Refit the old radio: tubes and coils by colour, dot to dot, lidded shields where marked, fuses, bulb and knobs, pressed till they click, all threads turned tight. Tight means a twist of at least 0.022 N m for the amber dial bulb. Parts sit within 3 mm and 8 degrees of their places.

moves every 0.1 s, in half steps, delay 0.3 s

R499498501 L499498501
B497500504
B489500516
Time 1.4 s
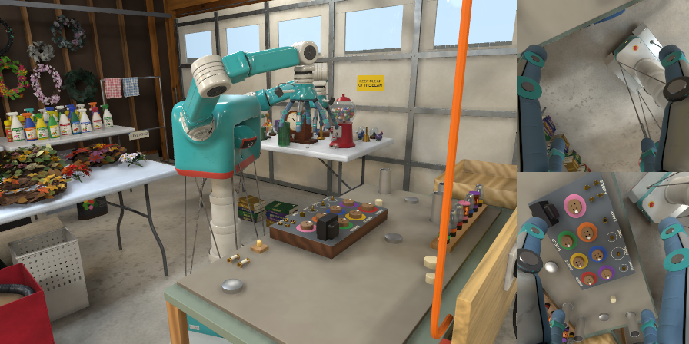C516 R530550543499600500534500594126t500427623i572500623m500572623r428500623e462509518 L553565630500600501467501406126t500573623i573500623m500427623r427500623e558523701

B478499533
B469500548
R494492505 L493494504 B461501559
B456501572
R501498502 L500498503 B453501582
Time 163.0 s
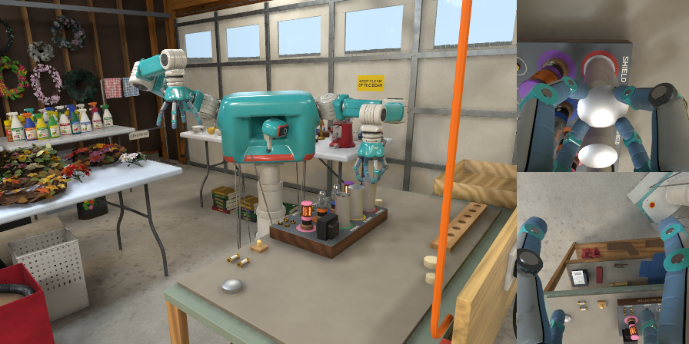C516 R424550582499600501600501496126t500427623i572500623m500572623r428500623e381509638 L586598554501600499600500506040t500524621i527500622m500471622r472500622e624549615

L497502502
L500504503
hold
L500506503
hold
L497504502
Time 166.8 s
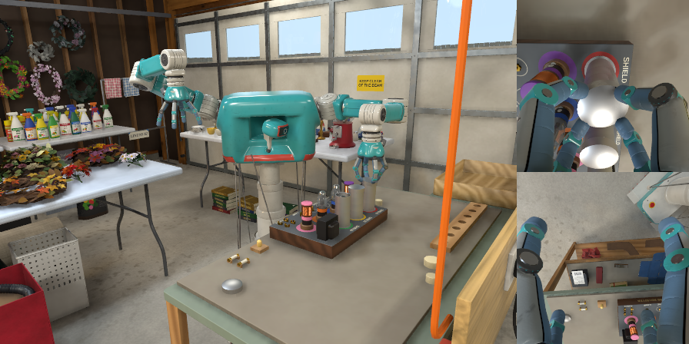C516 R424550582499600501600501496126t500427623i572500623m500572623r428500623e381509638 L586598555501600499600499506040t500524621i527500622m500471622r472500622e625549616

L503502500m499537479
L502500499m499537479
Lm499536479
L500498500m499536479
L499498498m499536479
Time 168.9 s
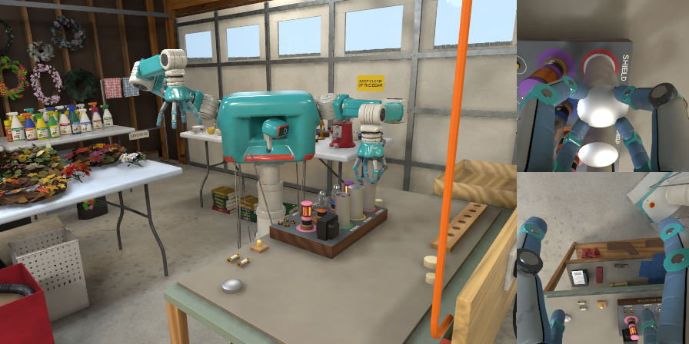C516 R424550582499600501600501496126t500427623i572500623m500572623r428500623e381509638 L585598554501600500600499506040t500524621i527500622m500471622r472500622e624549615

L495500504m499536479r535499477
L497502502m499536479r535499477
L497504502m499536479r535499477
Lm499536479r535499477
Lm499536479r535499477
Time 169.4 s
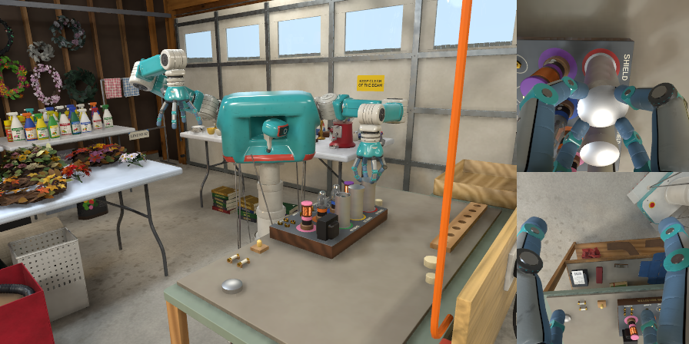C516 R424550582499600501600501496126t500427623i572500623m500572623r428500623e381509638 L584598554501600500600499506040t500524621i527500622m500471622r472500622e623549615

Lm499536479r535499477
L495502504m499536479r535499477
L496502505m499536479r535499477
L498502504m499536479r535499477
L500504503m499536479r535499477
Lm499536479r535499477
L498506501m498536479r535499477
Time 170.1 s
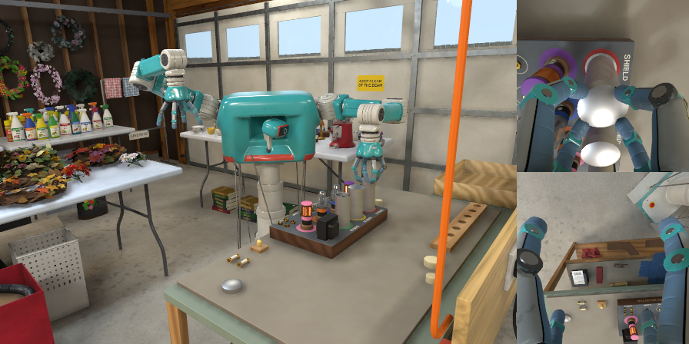C516 R424550582499600501600501496126t500427623i572500623m500572623r428500623e381509638 L584598554501600499600499506040t500524621i527500622m500471622r472500622e624549615

L495502504m498536479r535499477
L495502506m498536479r535499477
Li465499479m498536479r535499477
L496500505i465499479m498536479r535499477
L498500504i465499479m498536479r535499477
L500502503i465499479m498536479r535499477
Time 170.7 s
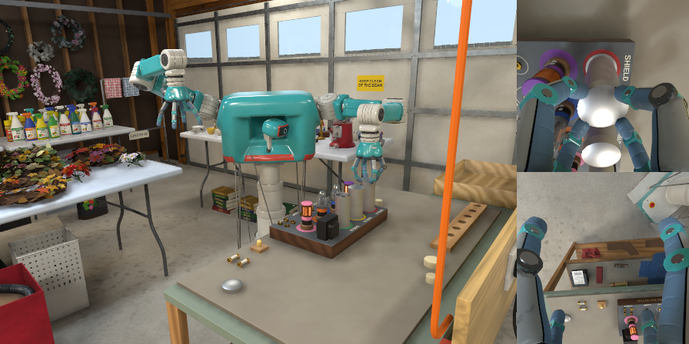C516 R424550582499600501600501496126t500427623i572500623m500572623r428500623e381509638 L584598554501600499600499506040t500524621i527500622m500471622r472500622e624549615

Li465499479m498536479r535499477
L500504503i465499479m498536479r535499477
Li465499479m498536479r535499477
Li465499479m498536479r535499477
L498500504i465499479m498536479r535499477
L499502506i465499479m498536479r535499477
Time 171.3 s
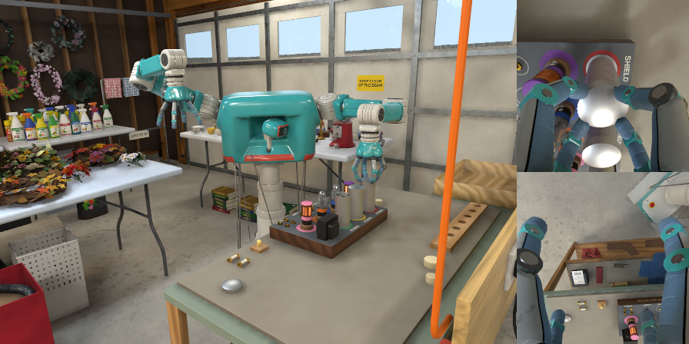C516 R424550582499600501600501496126t500427623i572500623m500572623r428500623e381509638 L585598555501600499600499505040t500524621i527500622m500471622r472500622e624549615

Li465499479m498536479r535499477
L500504503i465499479m498536479r535499477
Li465499479m498536479r535499477
L500506503i465499479m498536479r535499477
L498504504i465499479m498536479r535499477
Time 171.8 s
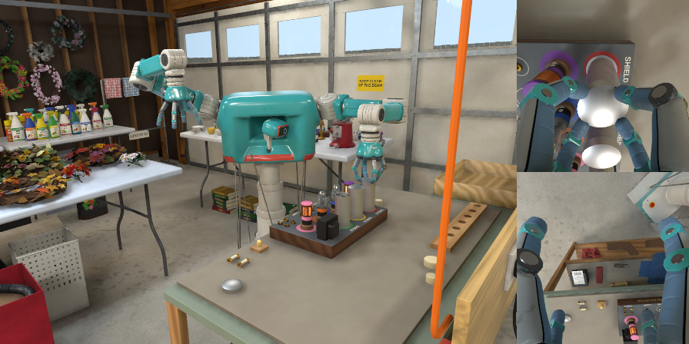C516 R424550582499600501600501496126t500427623i572500623m500572623r428500623e381509638 L585598555501600499600499506040t500524621i527500622m500471622r472500622e625549616

L501502504i465499479m498536479r535499477
Li465499479m498536479r535499477
L500504503i465499479m498536479r536499477
Li465499479m498536479r536499477
L500506503i465499479m498536479r535499477
Li465499479m498536479r535499477
L501504504i465499479m498536479r535499477
L501502504i465499479m498536479r535499477
L502504503i465499479m498536479r535499477
Li465499479m498536479r536499477
L500506503i465499479m498536479r535499477
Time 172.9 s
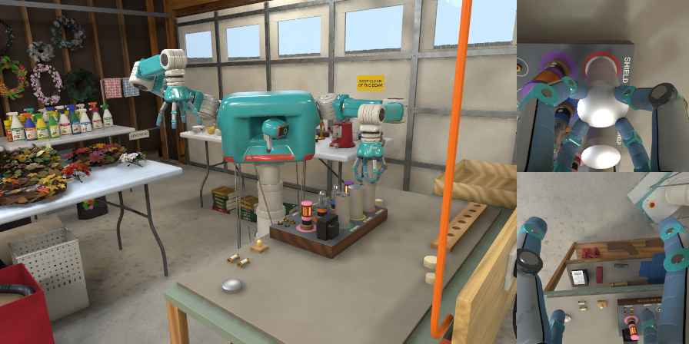C516 R424550582499600501600501496126t500427623i572500623m500572623r428500623e381509638 L585598555501600499600499506040t500524621i527500622m500471622r472500622e625549616

Li465499479m498536479r535499477
L501506504i465499479m498536479r535499477
L502504503i465499479m498536479r535499477
Li465499479m498536479r535499477
Li465499479m498536479r536499477
Li465499479m498536479r536499477
Li465499479m498536479r535499477
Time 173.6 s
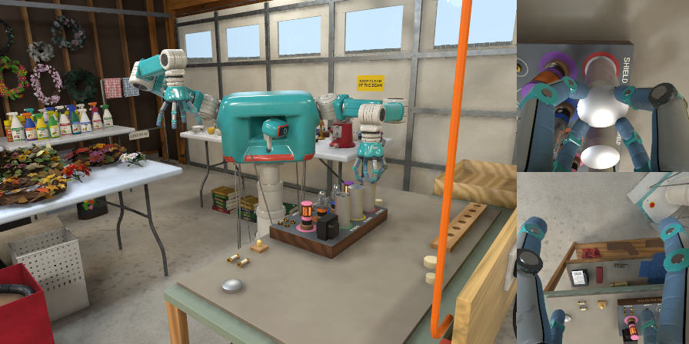C516 R424550582499600501600501496126t500427623i572500623m500572623r428500623e381509638 L585598555501600499600499506040t500524621i527500622m500471622r472500622e625549616

Li465499479m498536479r535499477
L501504502i465499479m498536479r535499477
L504502502i465499479m498536479r536499477
Li465499479m498536479r536499477
L501500502i465499479m498536479r536499477
L503498500i465499479m498536479r535499477
L500500500i465499479m498536479r536499477
L500498500i465499479m498536479r536499477
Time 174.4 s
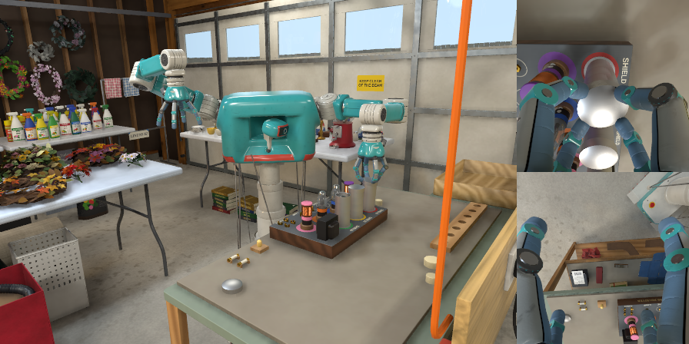C516 R424550582499600501600501496126t500427623i572500623m500572623r428500623e381509638 L586598555501600499600500505040t500524621i527500622m500471622r472500622e625549616

L499498498i465499479m498536479r536499477
L500500500i465499479m498536479r536499477
L500502500i465499479m498536479r536499477
L500504503i465499479m498536479r536499477
Li465499479m498536479r536499477
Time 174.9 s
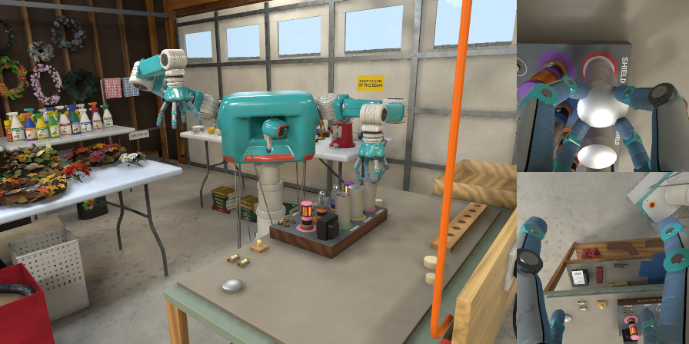C516 R424550582499600501600501496126t500427623i572500623m500572623r428500623e381509638 L586598554500600500600500505040t500524621i527500622m500471622r472500622e624549616

L502504503i465499479m498536479r536499477
L503502500i465499479m498536479r536499477
L500500500i465499479m498536479r536499477
L499500498i465499480m498536480r536499477
L497498500i465499480m498536480r536499477
L497498500i465499480m498536480r536499477
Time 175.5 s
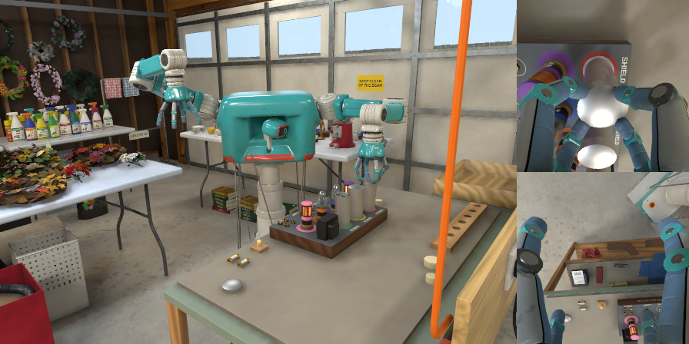C516 R424550582499600501600501496126t500427623i572500623m500572623r428500623e381509638 L586598554500600499600500505040t500524621i527500622m500471622r472500622e624549616

Li465499480m498536480r536499477
L497498500i465499480m498536480r536499477
L496498498i465499480m498536480r536499477
L499500498i465499480m498536480r536499477
L500502500i465499480m498536480r536499477
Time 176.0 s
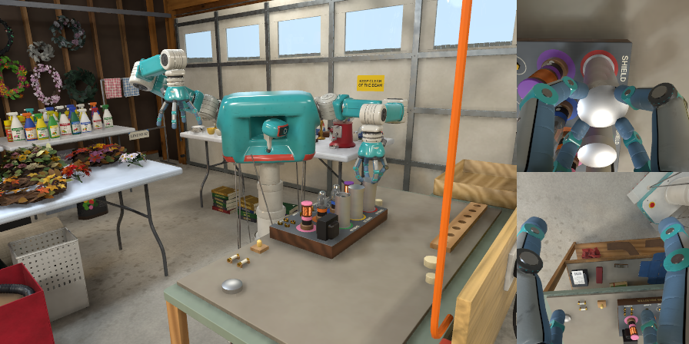C516 R424550582499600501600501496126t500427623i572500623m500572623r428500623e381509638 L586598554500600500600500505040t500524621i527500622m500471622r472500622e624549615

L500504500i465499480m498536480r536499477
Li465499480m498536480r536499477
L499504498i465499480m498536480r536499477
Li465499480m498536480r536499477
Li465499480m498536480r536499477
Li465499480m498536480r536499477
Li465499480m498536480r536499477
L500496500i465499480m498536480r536499477
L500488503i465499480m498536480r536499477
L500480503i465499480m498536480r536499477
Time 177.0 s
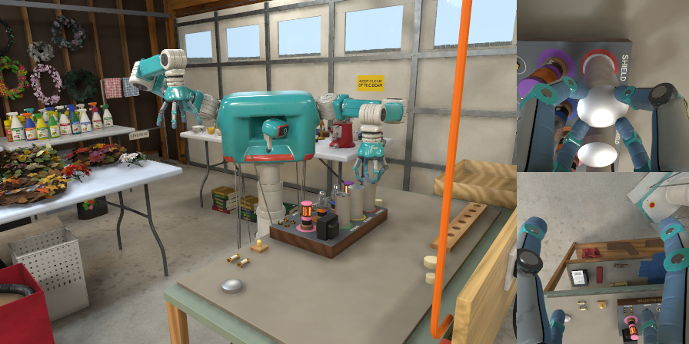C516 R424550582499600501600501496126t500427623i572500623m500572623r428500623e381509638 L585598553501600500600499505040t500524621i527500622m500471622r472500622e623550615

L498474504i465499480m498536480r536499477
Li465499480m498536480r536499477
Li465499480m498536480r536499477
L501496502i465499480m498536480r536499477
Li465499480m498536480r536499477
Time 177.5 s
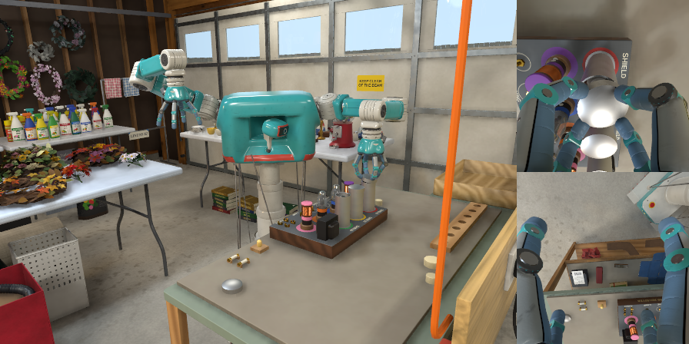C516 R424550582499600501600501496126t500427623i572500623m500572623r428500623e381509638 L585595554500600500600500505040t500524621i527500622m500471622r472500622e624548615

Li465499480m498536480r536499477
Li465499480m498536480r536499477
L500498503498500497500i465499480m498536480r536499477
L499500506494500495500i465499480m498536480r536499477
L497500510490500490500i465499480m498536480r536499477
L498500511489500488500i465499480m498536480r536499477
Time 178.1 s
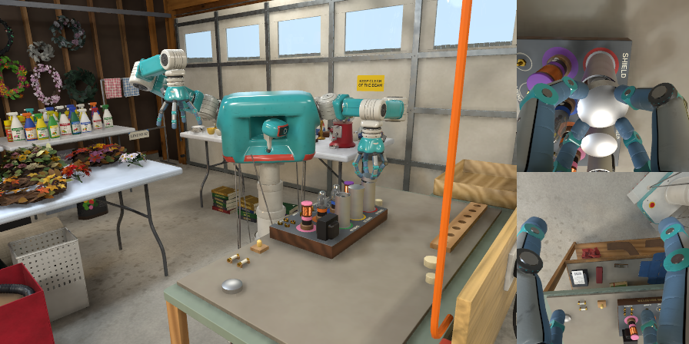C516 R424550582499600501600501496126t500427623i572500623m500572623r428500623e381509638 L585595554500600500600500506040t500524621i527500622m500471622r472500622e624548615

L497500510489500488500i465499480m498536480r536499477
L499502508490500490500i465499480m498536480r536499477
L498502507491500492500i465499480m498536480r536499477
Li465499480m498536480r536499477
Li465499480m498536480r536499477
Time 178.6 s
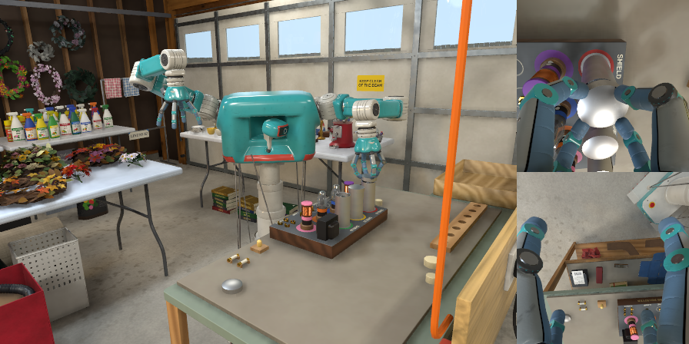C516 R424550582499600501600501496126t500427623i572500623m500572623r428500623e381509638 L585595555508599492600492506040t500524621i527500622m500471622r472500622e625547616

L501496502i465499480m498536480r536499477
Li465499480m498536480r536499477
L500496503499500498500i465499480m498536480r536499477
L498498501498500497500i465499480m498536480r536499477
L498502501496500498500i465499480m498536480r536499477
L500506503i465499480m498536480r536499477
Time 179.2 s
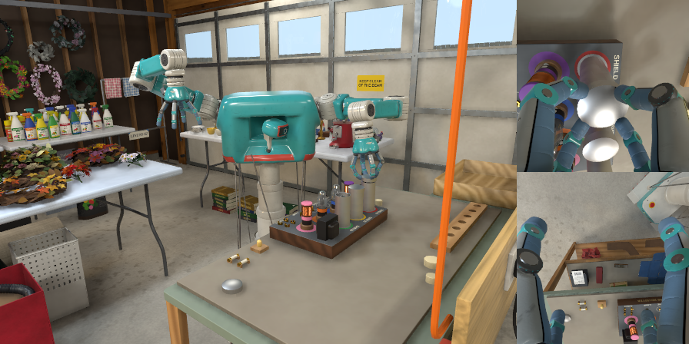C516 R424550582499600501600501496126t500427623i572500623m500572623r428500623e381509638 L585596556512599488599489506040t500524621i527500622m500471622r472500622e626547617

L501506502499500498500i465499480m498536480r536499477
L501506502i465499480m498536480r536499477
L500504500i465499480m498536480r536499477
L501502502i465499480m498536480r536499477
Li465499480m498536480r536499477
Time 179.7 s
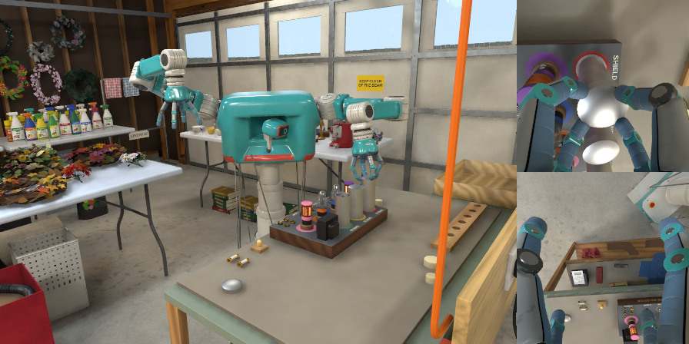C516 R424550582499600501600501496126t500427623i572500623m500572623r428500623e381509638 L585597556514598486599487506040t500524621i527500622m500471622r472500622e626548617

Li465499480m498536480r536499477
Li465499480m498536480r536499477
L500500503i465499480m498536480r536499477
L500508503i465499480m498536480r536499477
L500514503i465499480m498536480r536499477
L498516501i465499480m498536480r536499477
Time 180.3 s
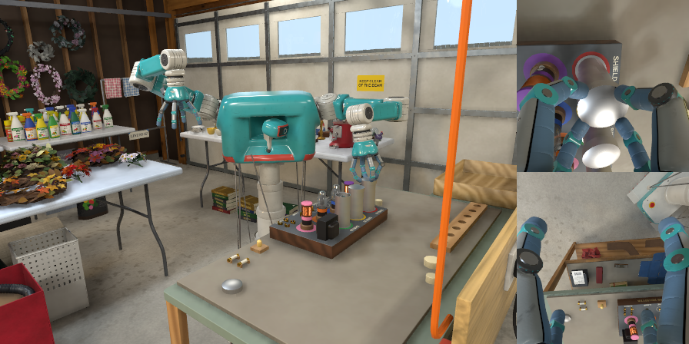C516 R424550582499600501600501496126t500427623i572500623m500572623r428500623e381509638 L585598556514598486599487506040t500524621i527500622m500471622r472500622e626548617

L500522500i465499480m498536480r536499476
L501526502i465499480m498536480r536499476
L501522502i465500479m500537479r534500480
L501516502
L501510502
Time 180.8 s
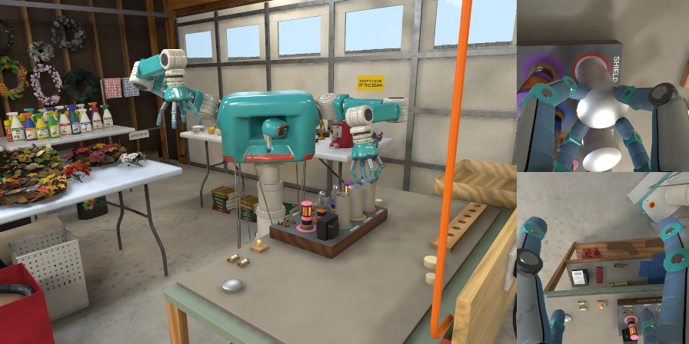C516 R424550582499600501600501496126t500427623i572500623m500572623r428500623e381509638 L585600556514598485599487507040t500524621i527500622m500471622r472500622e626549617

L501502502
L501500502
hold
hold
L500498503t500488495i480500492m500521492r519500492
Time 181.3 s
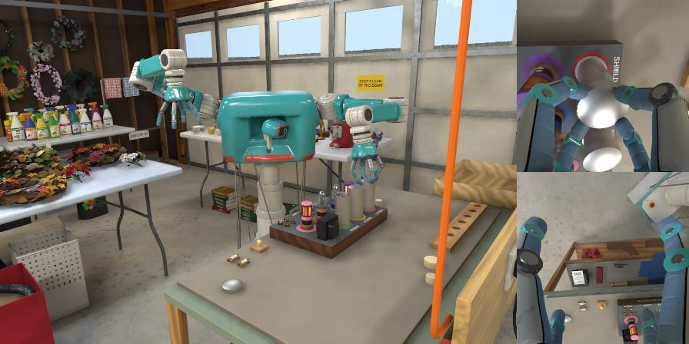C516 R424550582499600501600501496126t500427623i572500623m500572623r428500623e381509638 L585600556514598485599486506040t500524621i527500622m500471622r472500622e626549617

Lt500500499i499500500m500501500r501500500
L501496502t500502500i501500500m500499500r498500500
Lt500503500i502500500m500498500r497500500
L501496502t500504501i503500500m500497500r496500500
L500492500t500510501i508500500m500493500r492500500
L498476501t500510502i508500501m500493500r493500501
L498458501t500508501m500496500r494500500
